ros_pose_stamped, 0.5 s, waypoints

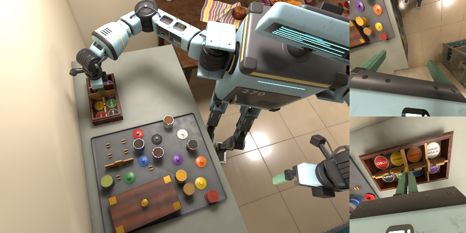R 128 -726 96, 0 -1 -100, -91 -42 1, 5. L 480 21 357, 0 -1 -100, 0 100 -1, 110. Base. Camera 633 -360 946, -45 0 -89, -15 99 8
right_pose: {position: {x: 0.1278, y: -0.7259, z: 0.0963}, orientation: {x: 0.844, y: -0.536, z: 0.003, w: 0.006}}
right_gripper: {position: 0.0050}
left_pose: {position: {x: 0.4799, y: 0.0206, z: 0.3570}, orientation: {x: -0.001, y: 1.000, z: -0.003, w: 0.001}}
left_gripper: {position: 0.1100}
base: {forward: 0.0000, left: 0.0000, turn_left: 0.000}

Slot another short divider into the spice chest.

right_pose: {position: {x: 0.1284, y: -0.7252, z: 0.0697}, orientation: {x: 0.844, y: -0.536, z: 0.004, w: 0.002}}
right_gripper: {position: 0.0000}
left_pose: {position: {x: 0.4800, y: 0.0205, z: 0.3568}, orientation: {x: -0.001, y: 1.000, z: -0.003, w: 0.001}}
base: {forward: 0.0001, left: 0.0002, turn_left: 0.000}
